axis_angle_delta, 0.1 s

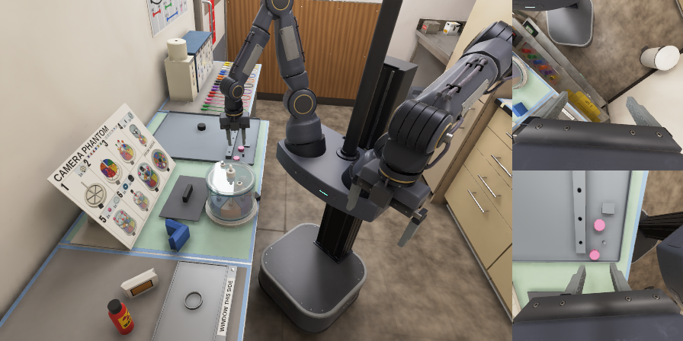R 265 -322 102, -5 5 -100, -79 61 7, 44. L 397 323 307, 0 0 -100, 0 100 0, 110. Base. Camera 854 459 758, -52 -58 -63, -76 64 4

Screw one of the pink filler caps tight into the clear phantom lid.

right position: -0.2 -0.4 -3.2; rotation: -0.25 -0.28 0.93 10.3
left position: 0.0 0.0 0.0; rotation: 0.18 -0.98 -0.03 0.1
base: 0.0 0.0 0.0
